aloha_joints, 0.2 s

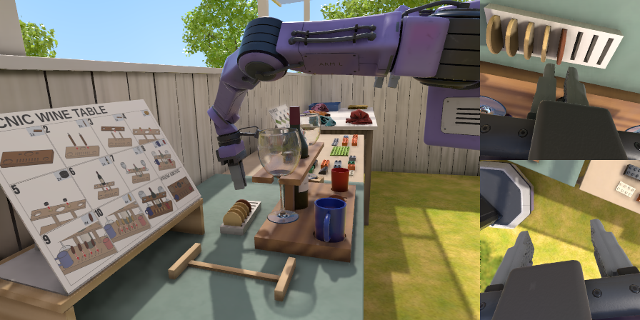R joints 153 74 46 117 -30 -106 13, 430 -297 1125, 10 18 -98, 87 -50 -1, 70. L joints 99 32 52 66 -34 -82 78, 582 249 864, -15 -10 -98, 54 -84 0, 14. Torso joints 771. Base. Camera -104 809 1153, 75 -62 -24, -64 -76 -5
[1.727, 0.555, 0.902, 1.150, -0.597, -1.432, 1.366, 0.15, 2.671, 1.287, 0.800, 2.044, -0.531, -1.851, 0.218, 0.75, 0.771, 0.000, 0.000, 0.000]

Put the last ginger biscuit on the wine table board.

[1.698, 0.546, 0.895, 1.141, -0.622, -1.389, 1.346, 0.15, 2.670, 1.286, 0.800, 2.043, -0.531, -1.851, 0.218, 0.75, 0.771, 0.000, 0.000, 0.000]
